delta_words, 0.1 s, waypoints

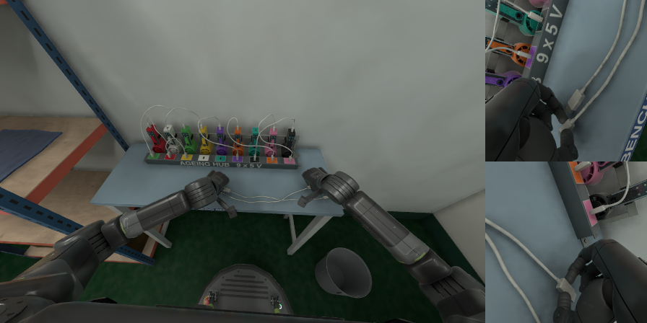R 281 572 352, 34 93 12, -34 0 94, 4, tips 17 33 107, 18 59 108, 6 45 63, -10 43 56, -22 42 51. L -106 574 338, -31 93 18, -52 -1 -85, 1, tips 17 -35 106, 18 -57 107, 6 -45 62, -10 -42 56, -22 -42 51. Base. Camera 580, 0 76 65, 100 0 0

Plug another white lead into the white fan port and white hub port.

R down 10 tipaway 3 tipright 8 close 4t500501499i501499500m500499500r500500500l501499500 L left 1 down 8 near 1 tipaway 4 ccw 2 tipleft 6 close 1t500498499i500502499m500501500r500500500l500500500 B500501500
